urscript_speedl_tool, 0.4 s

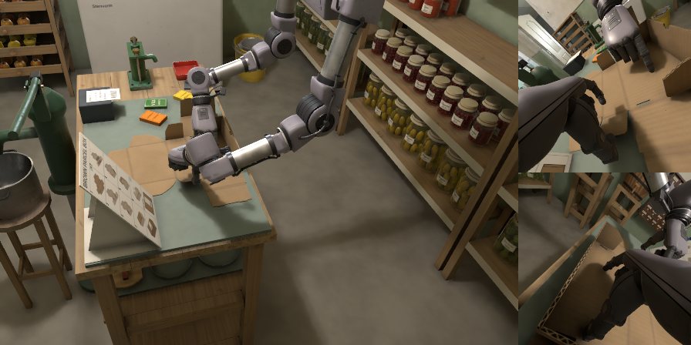R -114 902 1166, 1 100 -2, 26 -2 -97, 74, tips 15 -16 121, 26 103 125, 5 44 74, -11 40 66, -27 38 60. L -164 876 984, -7 100 7, 56 9 -82, 36, tips 14 -11 112, 24 -79 112, 5 -43 75, -11 -40 66, -27 -38 59. Base. Camera 1726, 4 66 75, 100 -6 0

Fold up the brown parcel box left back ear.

speedl(in_tool([0.000, 0.000, 0.000, 0.00, 0.00, 0.00]), a=5) # right
rq_move(99) # right
set_thumb([-0.003, -0.001, 0.000]) # right
set_index([0.000, 0.000, 0.000]) # right
set_middle([0.000, 0.000, 0.000]) # right
set_ring([0.000, 0.000, 0.000]) # right
set_little([0.000, 0.000, 0.000]) # right
speedl(in_tool([0.009, -0.034, -0.028, 0.00, 0.00, 0.00]), a=5) # left
rq_move(181) # left
set_thumb([0.001, -0.003, 0.000]) # left
set_index([0.000, 0.000, 0.000]) # left
set_middle([0.000, 0.000, 0.000]) # left
set_ring([0.000, 0.000, 0.000]) # left
set_little([0.000, 0.000, 0.000]) # left
set_base([0.000, 0.000, 0.000])
